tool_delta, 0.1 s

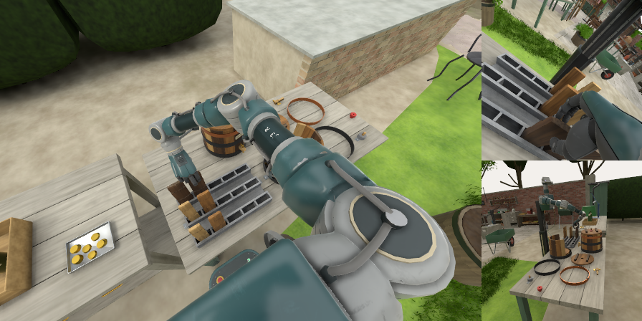R -194 639 323, 0 100 0, 53 0 -85, 31, tips 15 24 124, 23 70 125, 6 70 125, -10 40 66, -22 39 60. Base. Head -31 58. Camera 835, 0 85 53, 100 0 0

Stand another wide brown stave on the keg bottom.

R500500500500500500494t500505500i500495500m500495500r500500499l500500500 B500500500
